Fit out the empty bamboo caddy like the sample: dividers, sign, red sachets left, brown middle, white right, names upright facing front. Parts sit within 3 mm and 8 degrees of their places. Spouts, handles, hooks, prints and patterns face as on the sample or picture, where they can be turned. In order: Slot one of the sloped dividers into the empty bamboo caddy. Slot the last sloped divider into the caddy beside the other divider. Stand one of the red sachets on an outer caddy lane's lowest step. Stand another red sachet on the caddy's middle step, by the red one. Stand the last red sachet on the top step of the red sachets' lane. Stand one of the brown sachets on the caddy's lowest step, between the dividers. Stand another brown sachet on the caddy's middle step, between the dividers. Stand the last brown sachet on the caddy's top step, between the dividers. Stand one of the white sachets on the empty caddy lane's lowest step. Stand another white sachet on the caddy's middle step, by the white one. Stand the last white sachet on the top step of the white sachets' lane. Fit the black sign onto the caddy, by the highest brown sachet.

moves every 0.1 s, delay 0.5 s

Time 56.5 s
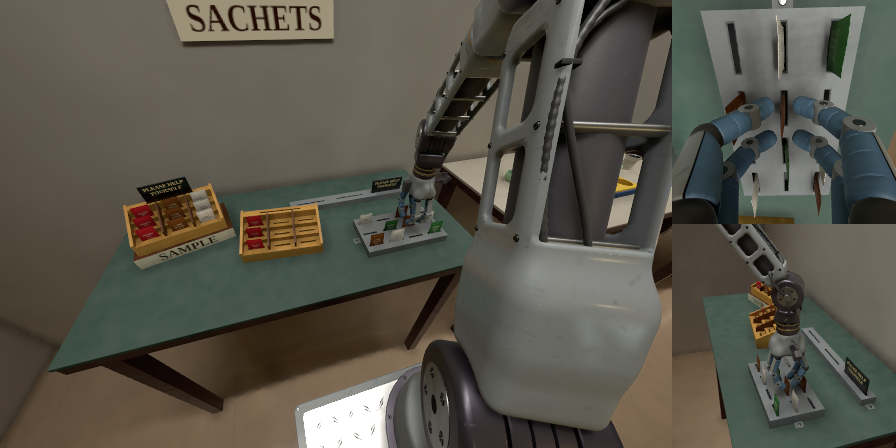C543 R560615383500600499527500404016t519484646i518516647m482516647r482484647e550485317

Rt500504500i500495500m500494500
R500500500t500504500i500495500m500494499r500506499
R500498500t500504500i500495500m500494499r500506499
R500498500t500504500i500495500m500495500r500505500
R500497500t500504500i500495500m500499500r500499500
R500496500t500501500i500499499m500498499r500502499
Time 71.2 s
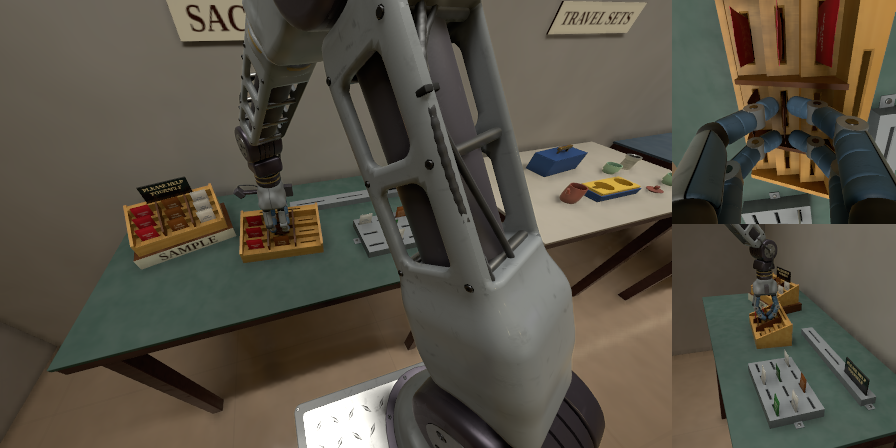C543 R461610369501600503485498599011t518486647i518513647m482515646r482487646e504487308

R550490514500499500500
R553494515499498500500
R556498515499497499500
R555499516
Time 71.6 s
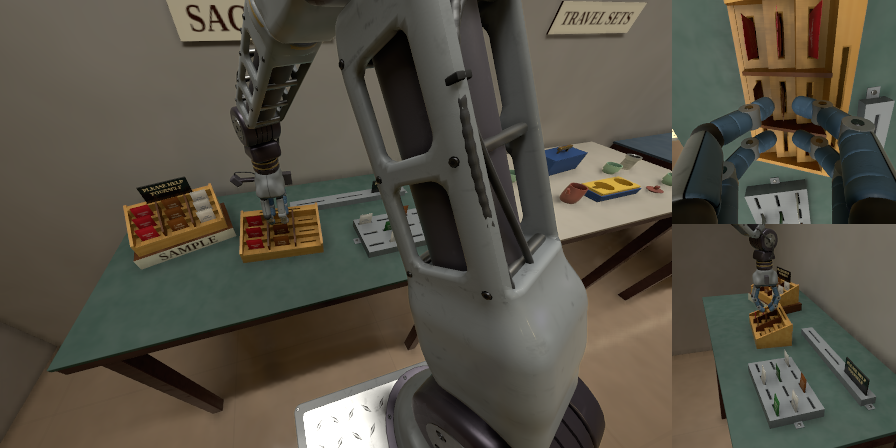C543 R462599370500600503485497599015t518484647i518515647m482516646r482484647e509483304

R556500515500498499500
R555501516499498500500
R556500515499497500500
R555500515
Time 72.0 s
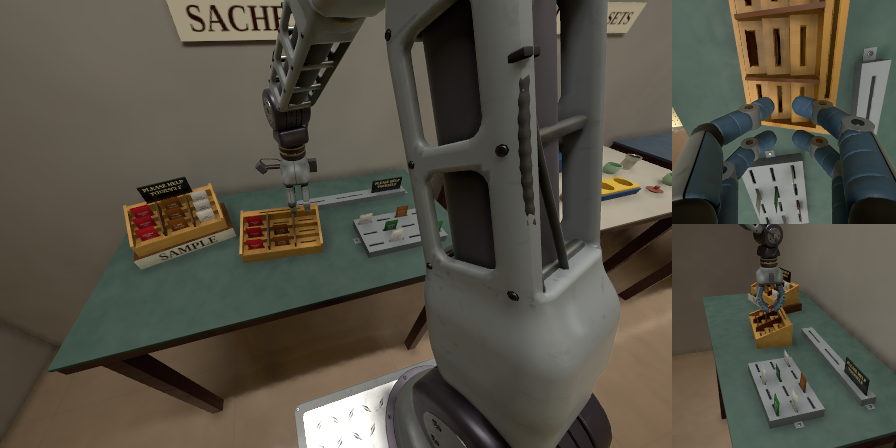C543 R482595375500600502484498599015t518484647i518516647m482516646r482484647e519480304

R555500515500498499500
R555501516500498499500
R556500515499497499500
R556500515
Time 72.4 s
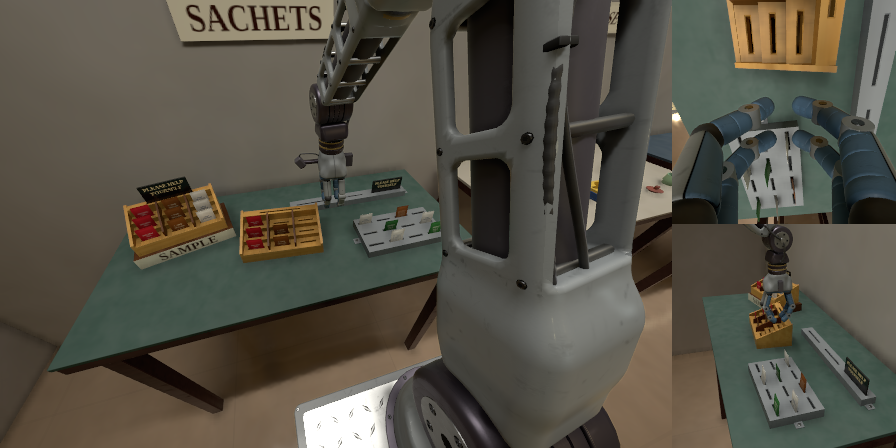C543 R504595381500600501480499598015t518484647i518516647m482516646r482484647e528479306

R555502515500498500500
R554504515500498500500
R549509513
R541515512500499499500
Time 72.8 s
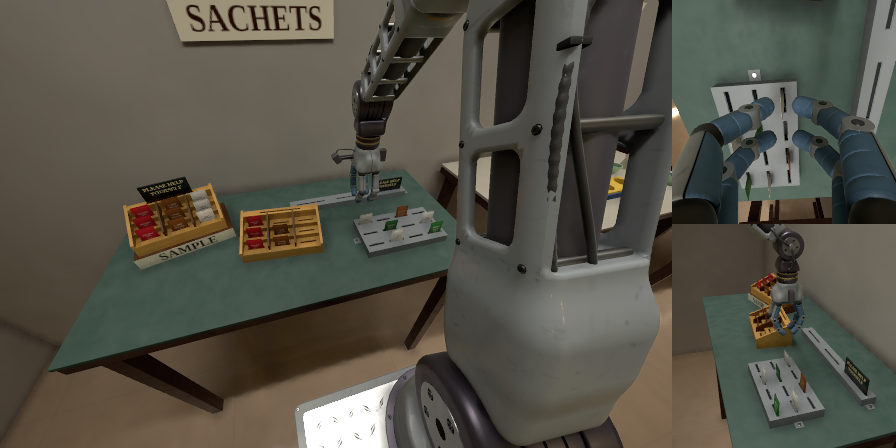C543 R526596387500600500477500597015t518484647i518516647m482516646r482484647e536480309

R526525507
R511532504
R502535500
R500531500
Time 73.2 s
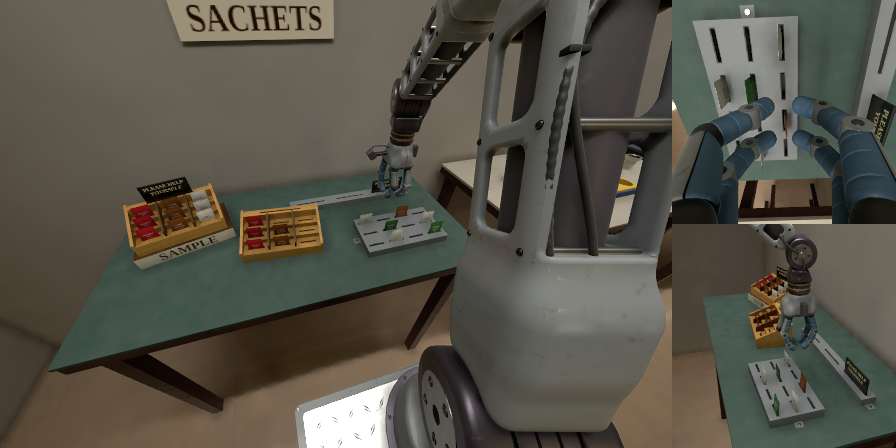C543 R548597392499600499474500597015t518484647i518516647m482516646r482484647e545483314

R500522500
R499513500
R499505500
hold
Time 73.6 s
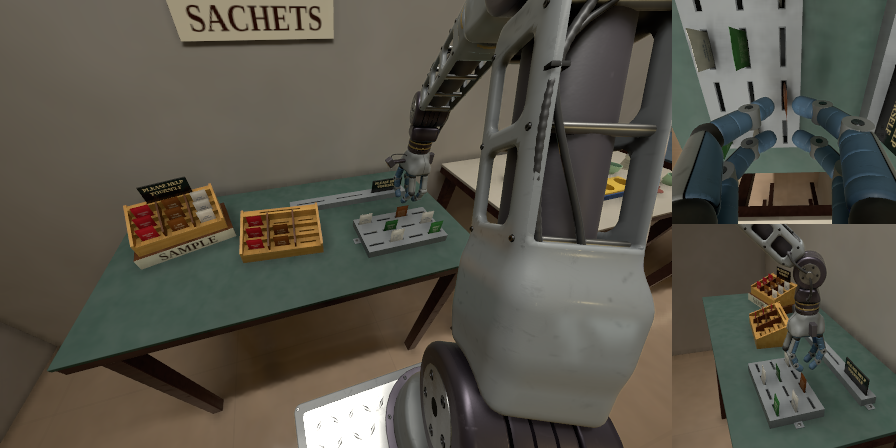C543 R557607395500600499474501596015t518484647i518516647m482516646r482484647e549488321

hold
hold
R500500500t500504500i500495499m500497500r500503500
R500501500t500505500i500494499m500496500r500505500
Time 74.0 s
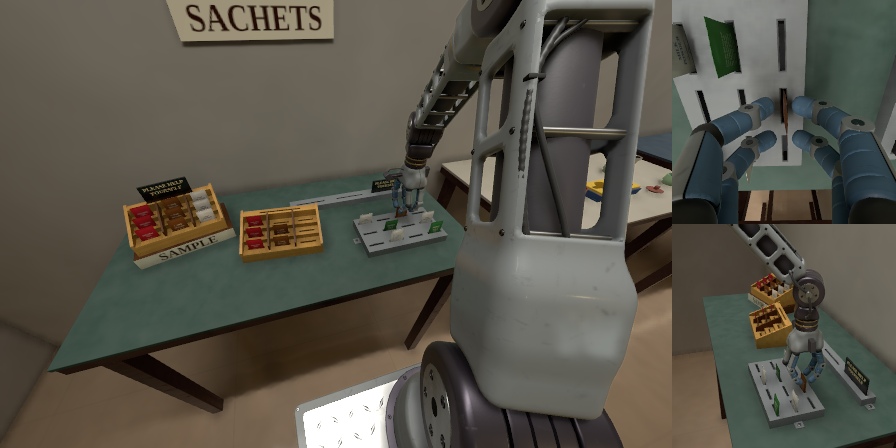C543 R557615395500600499474501597015t518484647i518516647m482516646r482484647e549490324

Rt500505500i500494500m500496500
Rt500505500i500495500m500496500r500505500
R500499500t500505500i500495500m500496500r500505500
R500498500t500505500i500495500m500496500r500505500
R500497500t500501500i500499500m500496500r500505500
R500495500t500500499m500495500
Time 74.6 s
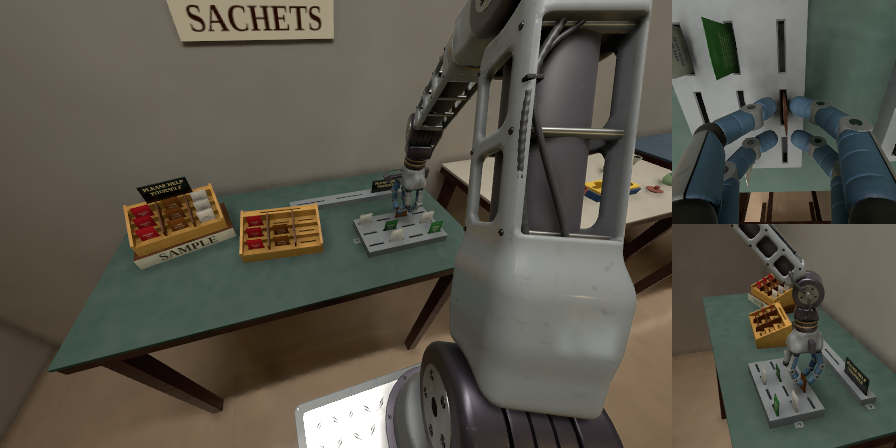C543 R557615395500600499474500597007t518488647i518511646m482513646r482487647e549490324

R500487500t500504498i500494497m500496498r500504498
R500476500t500508497i500489495m500492496r500509495
R499461500500499500500t500507498i500491497m500494497r500507496
R495453499500496500500m500494497
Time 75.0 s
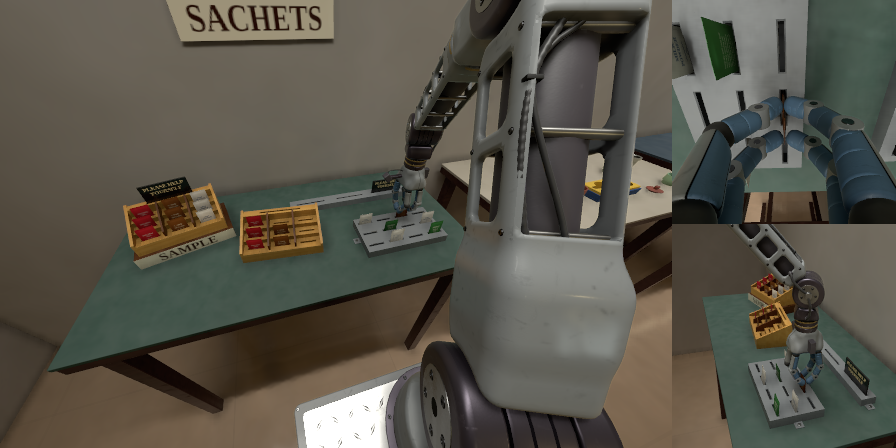C543 R557615395500600499474501597000t518492647i518508648m482509647r482493647e549490324

R483453496500487500500
R470460493500477500500i500491496
R460472491499467500500r500507497
R457483491499460500500
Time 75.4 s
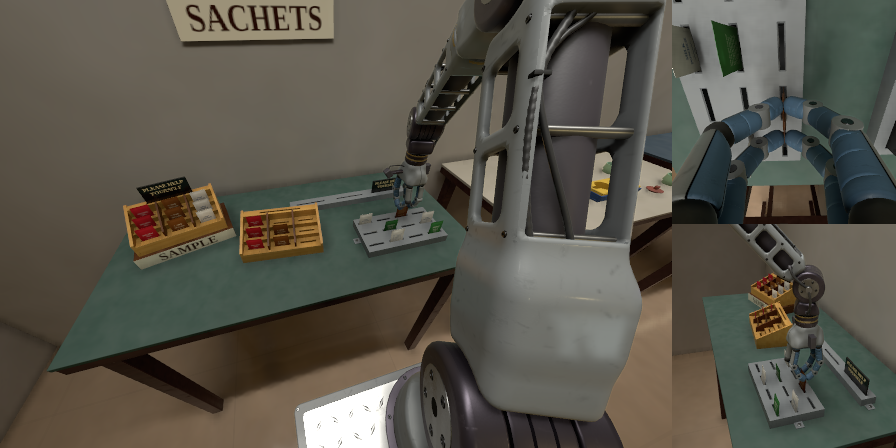C543 R557608395500600500474500597000t518493647i518507647m482508646r482494646e548487319

R456493492500456500500t500506497i500491496m500493497
R456496491500455500500t500507497i500490496r500508497
R456498491500455500500i500489495m500492496r500509496
R456499491500456500500m500491496
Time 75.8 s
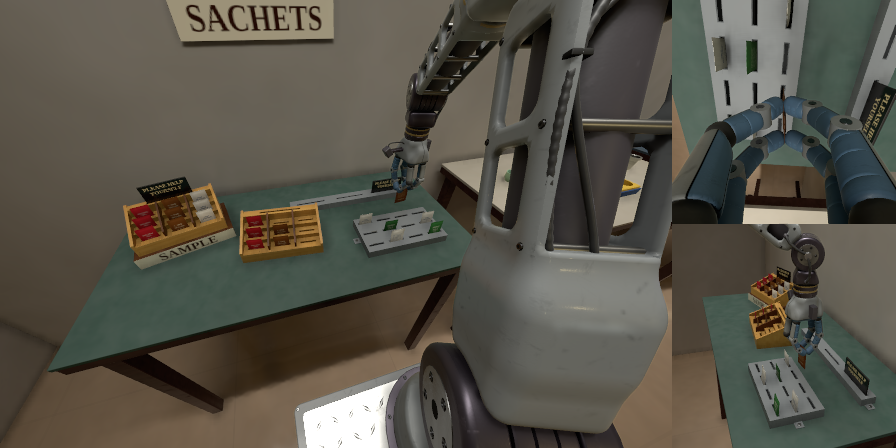C543 R547589393500600500448500585000t518493647i518507647m482508646r482494646e543481310

R457500491500456501500t500508496
R457501492500456501500
R457500492500455500500
R456500491500455500500
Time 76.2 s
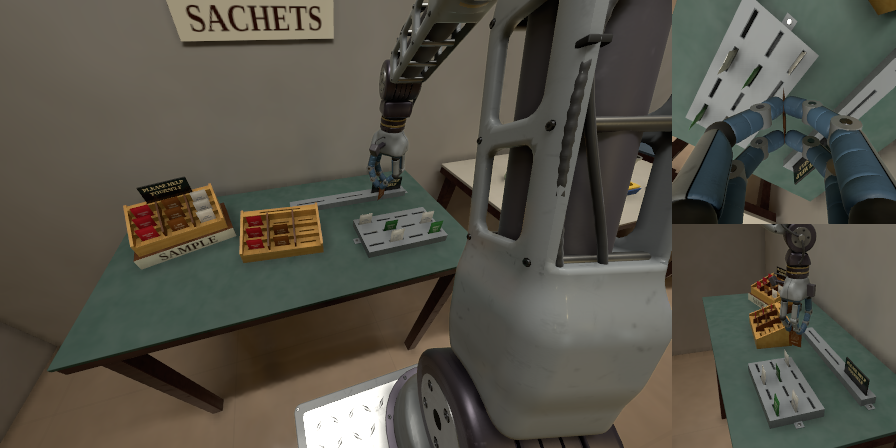C543 R531587390501600500411501547000t518493647i518507647m482508646r482494646e537479307

R456500491500456500500
R457500491499456501500
R457500491499455500500
R457501491500455500500
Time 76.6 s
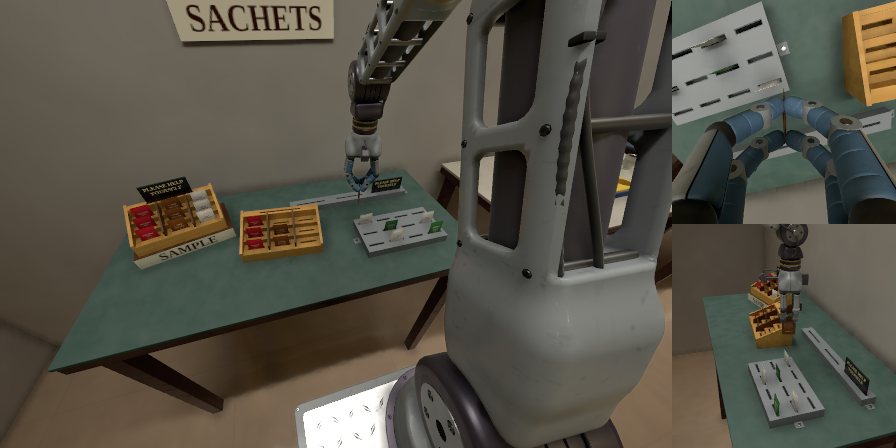C543 R514587386500600500401500487000t518494647i518507647m482507646r482494646e530479305

R456501492500456500500
R456502492500456501500
R453503491500457501500
R450503489500459500500
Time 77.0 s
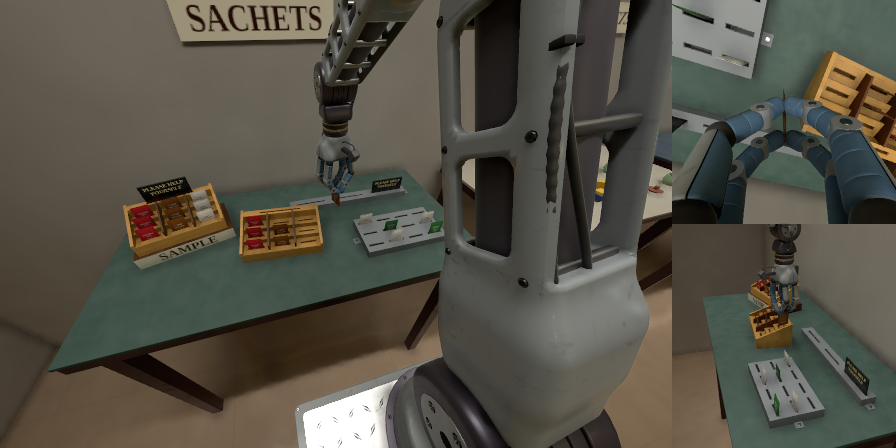C543 R497587383500600499427500432000t518494647i518507647m482507646r482494646e524480305

R453503490500470500500
R460502492500482500500
R474502495500492501500
R485501497
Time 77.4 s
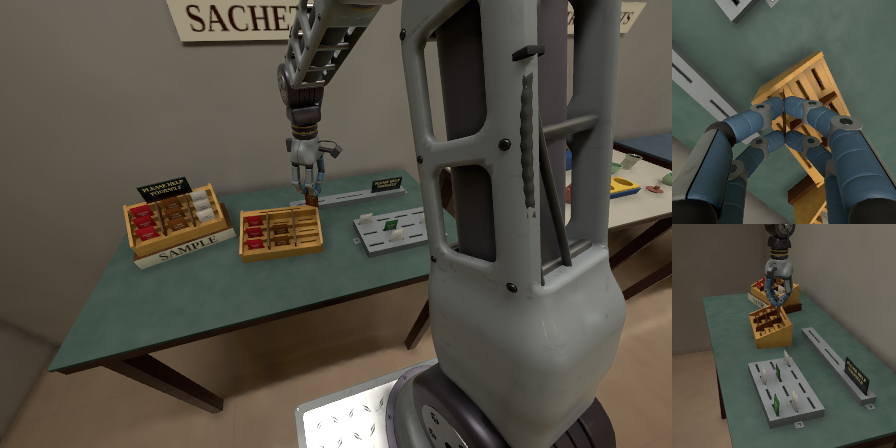C543 R479588380500600499479500402000t518494647i518507647m482507646r482494646e516481305

R495501499
hold
hold
hold
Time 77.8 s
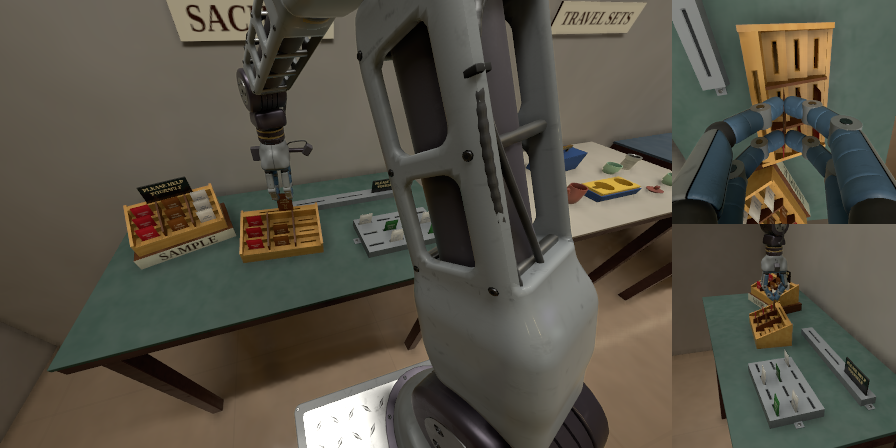C543 R462589376501600499516499401000t518494647i518507647m482507646r482494646e508484306

hold
R500511504
R499523507501499500500
R499530506
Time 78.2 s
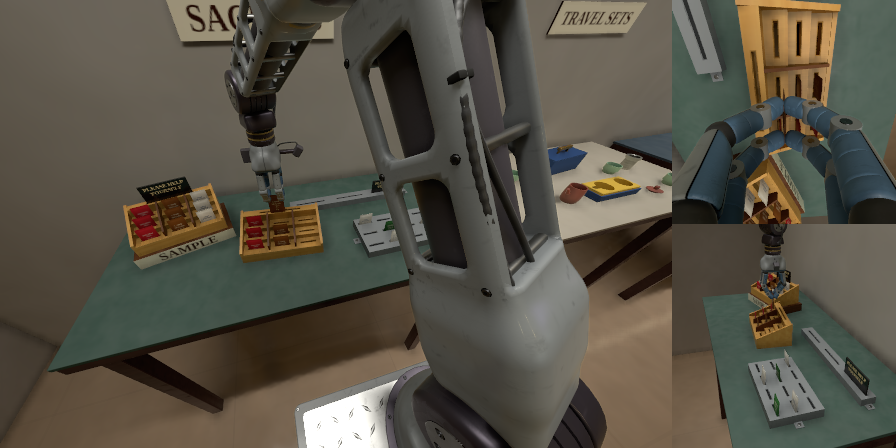C543 R459589376500600500517500401000t518494647i518507647m482507646r482494646e508485306

R499528503
R500527501
R500524500
R500517500
R500511500
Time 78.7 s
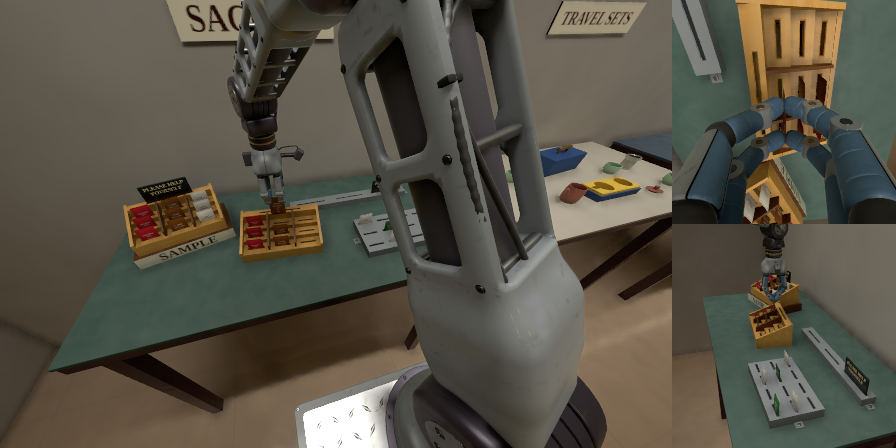C543 R459595377500600500518500402000t518494647i518507647m482507646r482494646e506487310

R500505500
R500502500
hold
hold
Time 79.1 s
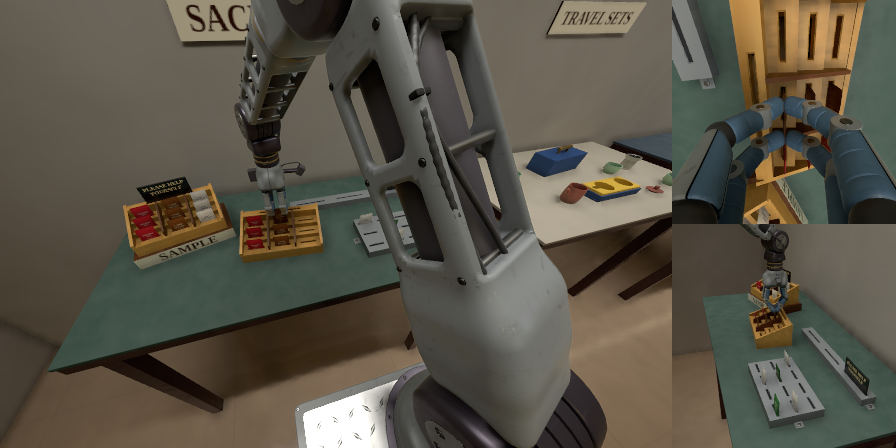C543 R459605378500600500518500402000t518494647i518507647m482507646r482494646e504490313

Rt500504498i500494497m500496498r500505498
R500501500t501500500i500499500m500499500r500501500
Rt500499500i500501500m500501500r500499500
hold
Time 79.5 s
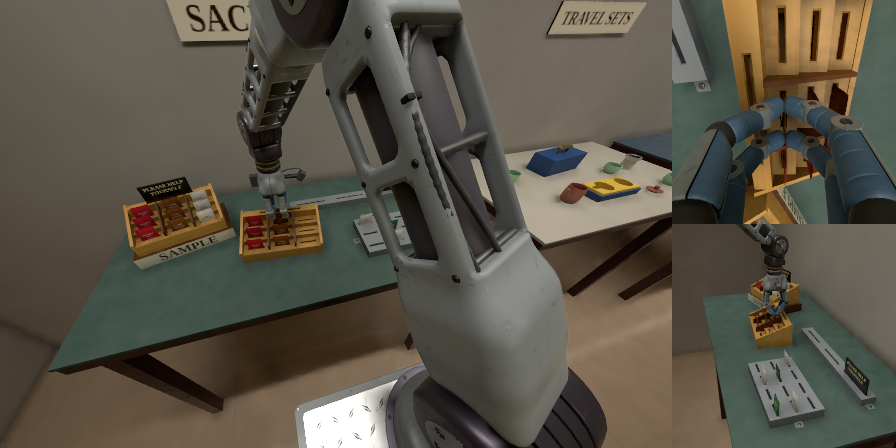C543 R459607378500600500518500402000t518494647i518507647m482507646r482494646e503491313

Rt500499500i500501500m500501500r500499500
Ri500501500m500501500r500499500
Rt500495500i500505500m500505500r500495500
R500498500t500493500i500508500m500508500r500492500
R500487500i500506499
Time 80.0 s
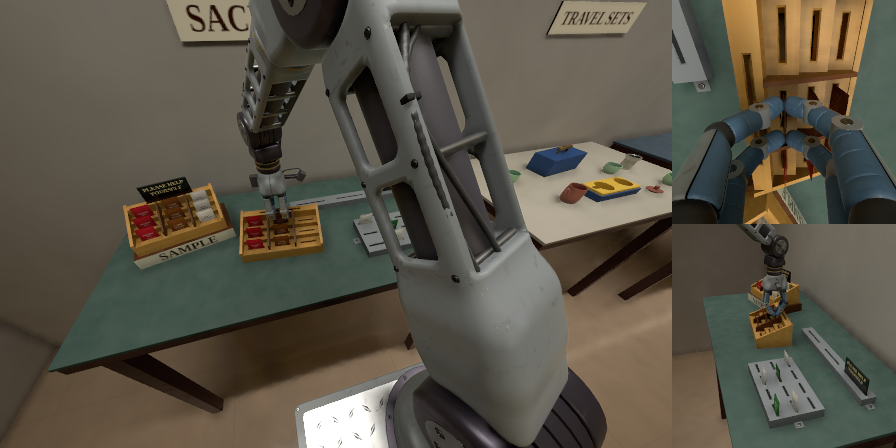C543 R459607378500600500518500402001t519492647i518509647m482509646r482492647e503491313

R501474500m500503500
R505468500500501500500
R512470501500503500500
R529477503500510500500
R546484504500519500500
R555492505500530500500
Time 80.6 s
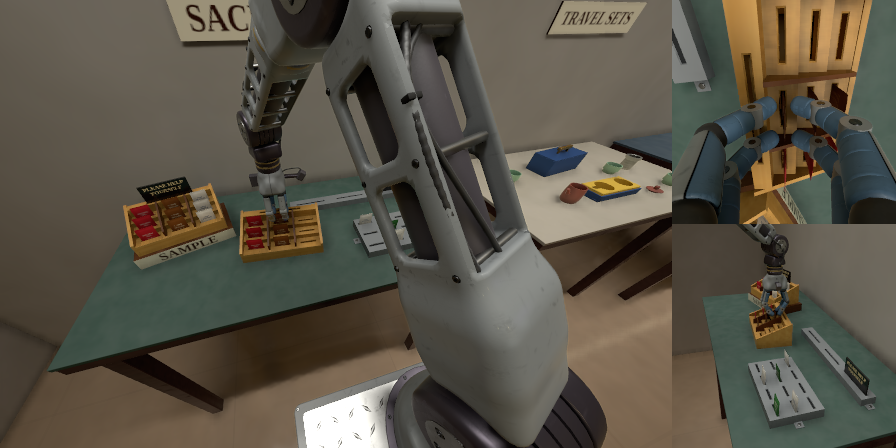C543 R459604378500600500518500402014t519485647i518515647m482516646r482485647e504489312

R555496505500539500500
R554499505499544499500
R552499505499545500500
R551500505500545500500
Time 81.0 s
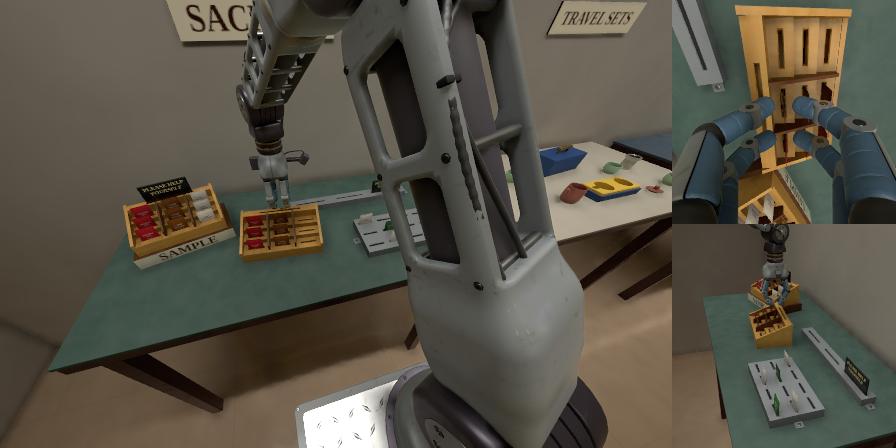C543 R469593379500600501505501400015t519484647i518516646m482517646r482484647e512484307

R551500504500546500500
R551501504500546499500
R551500505500545499500
R551499505500545500500
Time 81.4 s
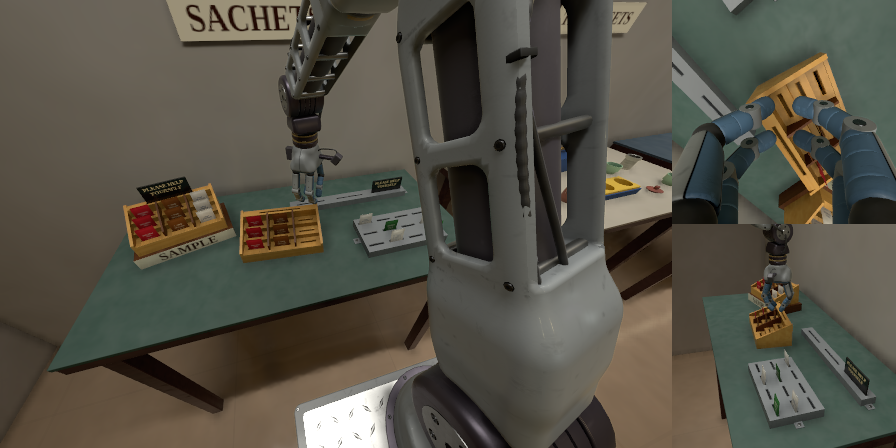C543 R489592380500600500457500410015t519484647i518516646m482517646r482484647e522480306

R552500505500546500500
R552500505500546500500
R551500504500545500500
R551500504500545500500
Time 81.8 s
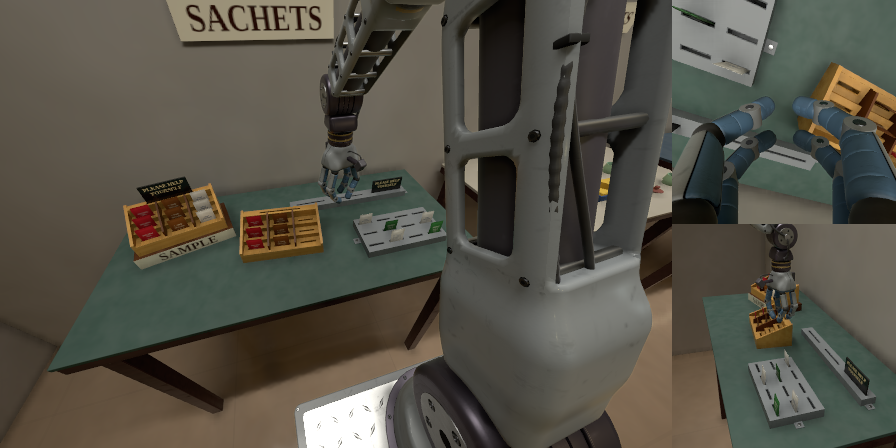C543 R509592382501600500412501453015t519484647i518516646m482517646r482484647e530478304

R551501504499545500500
R551501505499546500500
R552501505500545499500
R554501505500544499500
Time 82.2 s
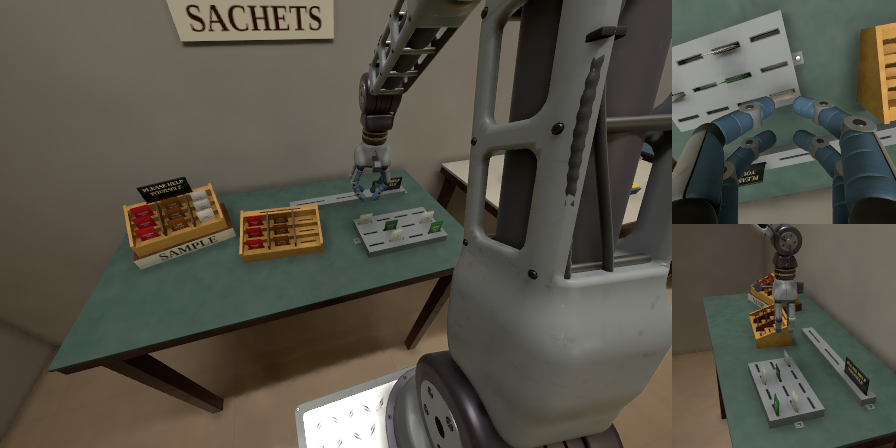C543 R529592384500600500401500514015t519484647i518516646m482517646r482484647e538478304

R556504505500540500500
R553510504500530500500
R545517504500519499500
R528528503
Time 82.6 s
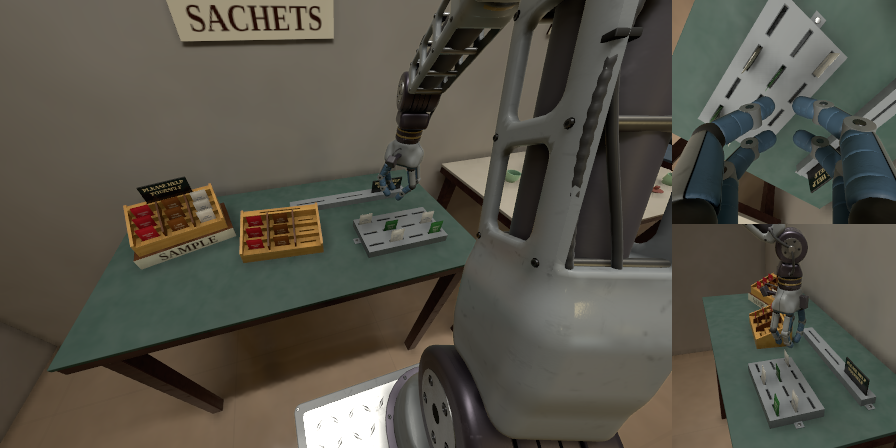C543 R550592385499600499428500569015t519484647i518516646m482517646r482484647e546479306

R512538502500503499500
R502542500
R500538500
R499527500
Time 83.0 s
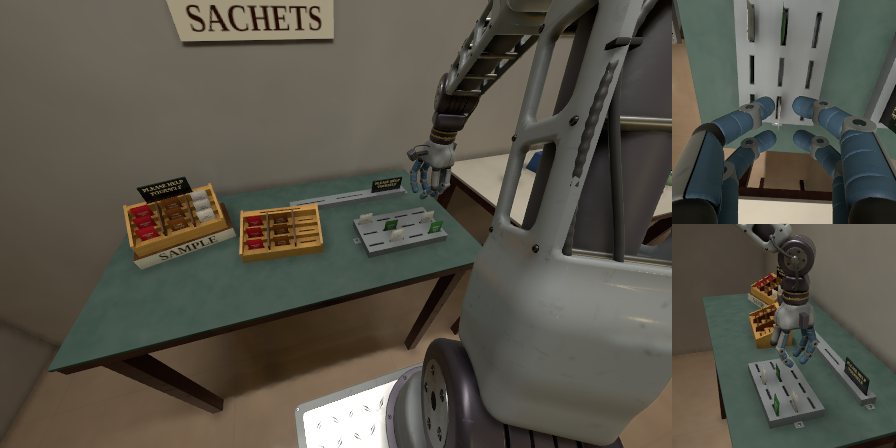C543 R573596387499600499471501596015t519484647i518516646m482517646r482484647e554482310

R499515500
hold
R500502500
hold
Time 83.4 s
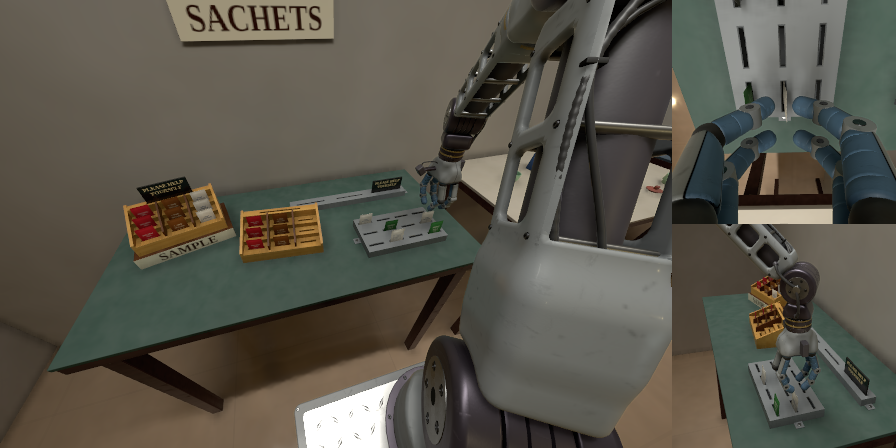C543 R576611387500600499474501597015t519484647i518516646m482517646r482484647e557487318

hold
R500501499t500505499i500497500m500497500r500504500
Rt500506499i500496500m500496500r500505500
Rt500506500i500496500m500496500r500505500
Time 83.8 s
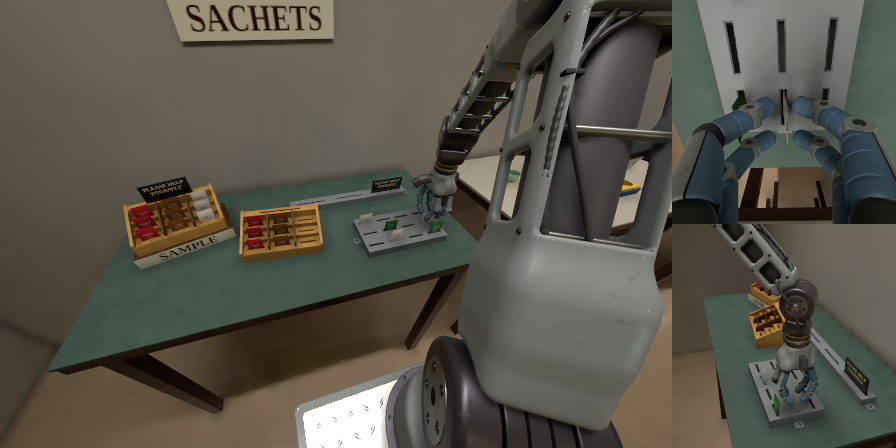C543 R576615387500600499474501597015t519484647i518516646m482517646r482484647e558488320

Rt500504500i500495500m500496500r500506500
R500499500t500504500i500495500m500496500r500505500
R500498500t500505500i500495500m500496500r500506500
R500497501i500495500m500496500
R500495500t500499500i500500499m500495500
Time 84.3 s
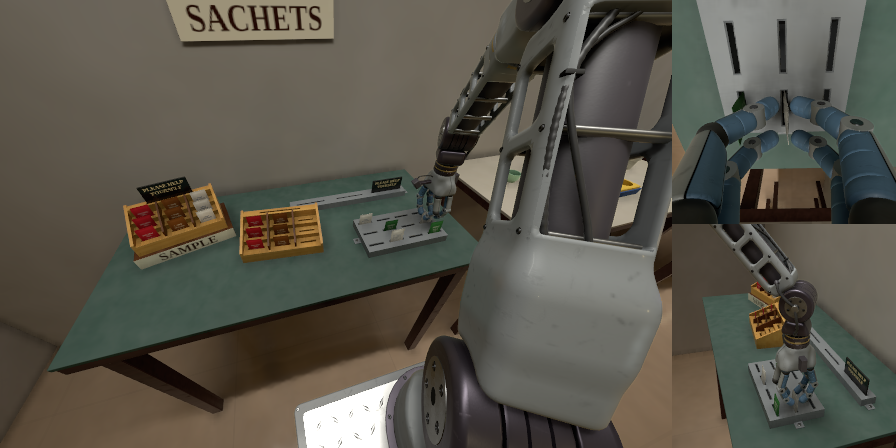C543 R576615387500600499474501597006t519490646i518513646m482513646r482488647e558489320

R500487500t500503499i500495498m500497499r500505498
R500477500t500507496i500490495m500492496r500510495
R499463500
R496454499i500491496
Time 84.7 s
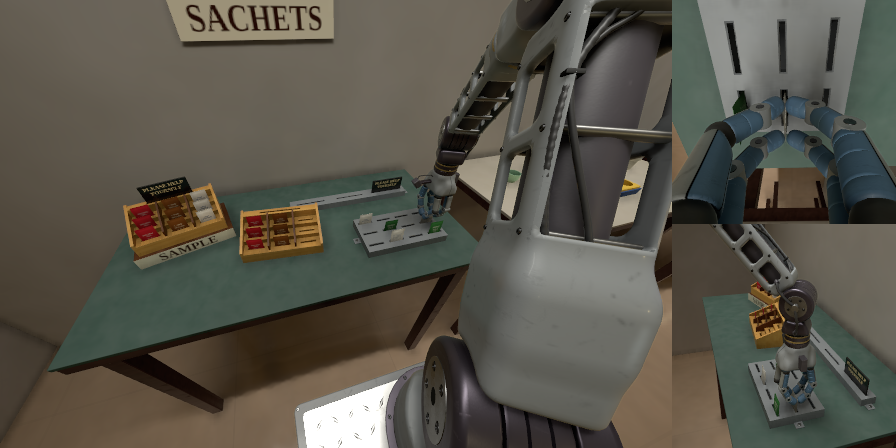C543 R576615387500600499474501597000t519494647i518509647m482510647r482493647e558488320

R485453496
R471460493m500492496
R457471490500501501500
R449481487500502501500
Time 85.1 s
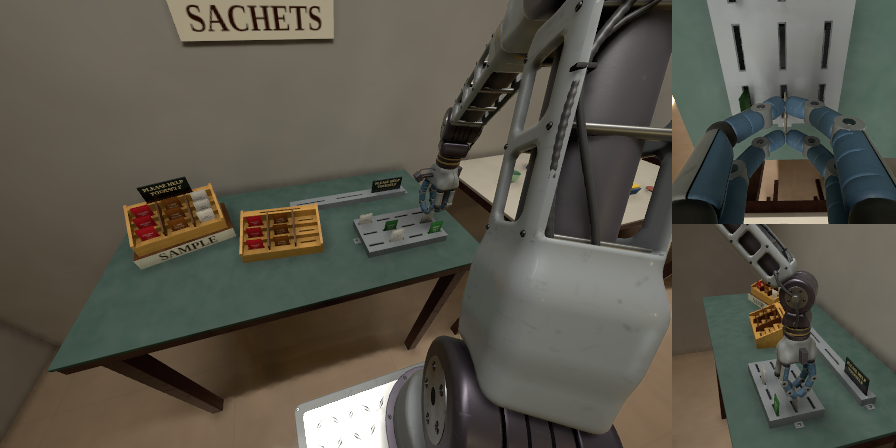C543 R576606387500600499474501597000t519495646i518508646m482508646r482495647e556485315

R445491486t500507497i500490496
R443496486500502500500m500491496r500510495
R443499487500502500500
R442499486500502500500
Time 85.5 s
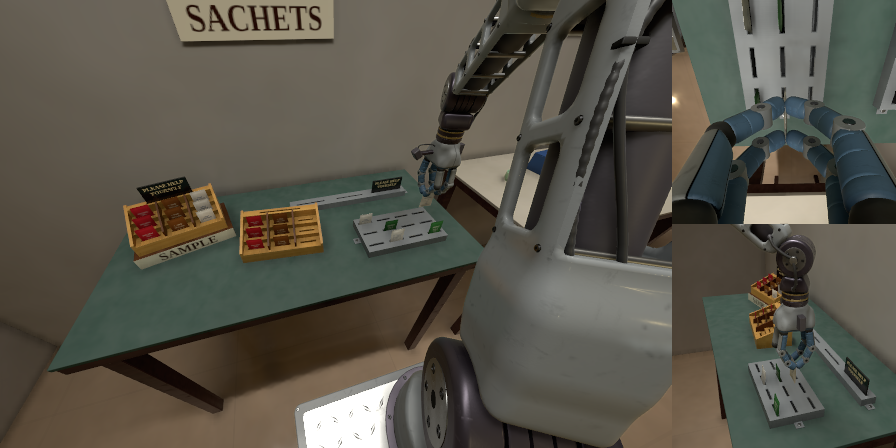C543 R566590385500600500474501597000t519495646i518508646m482508646r482495647e550479305

R443500486499502501500
R443500486
R443501486500502501500
R442501486
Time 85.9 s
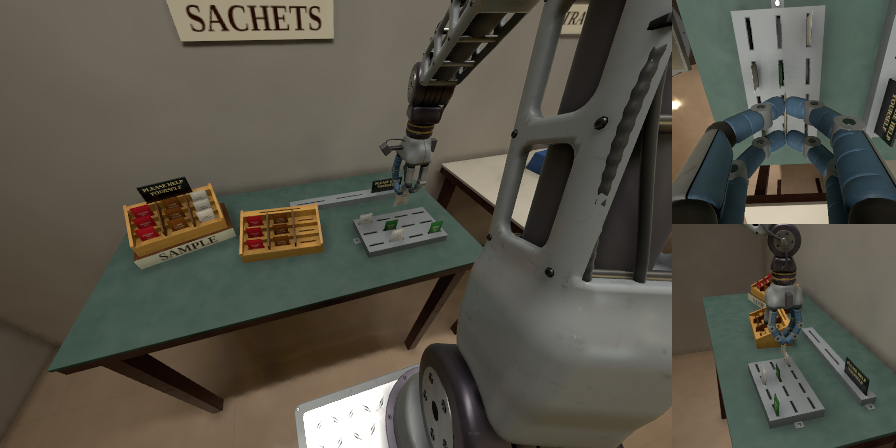C543 R541587379501600500477500597000t519495646i518508646m482509646r482495646e542475299

R443501486500502500500
R443501486
R443502486500502501500
R444503487
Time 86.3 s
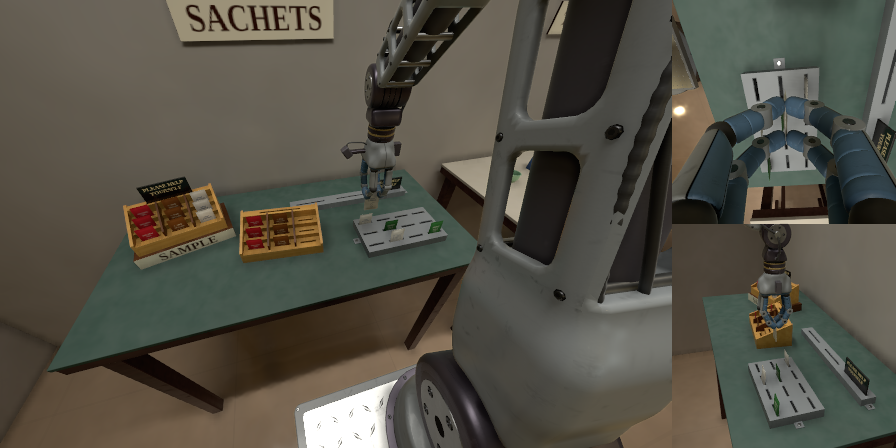C543 R521587374501600499479501598000t519495646i518508646m482509646r482495646e535474296

R452504488
R462503490
R476502494
R486501497
